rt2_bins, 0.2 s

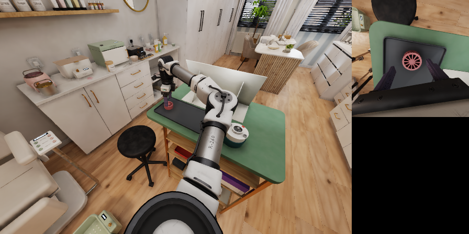R 866 17 64, 0 0 -100, 97 -24 0, 81. Base. Camera 253 -3 500, 72 -3 -69, -5 -100 0

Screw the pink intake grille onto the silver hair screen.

0 129 129 125 128 129 130 68 128 128 128
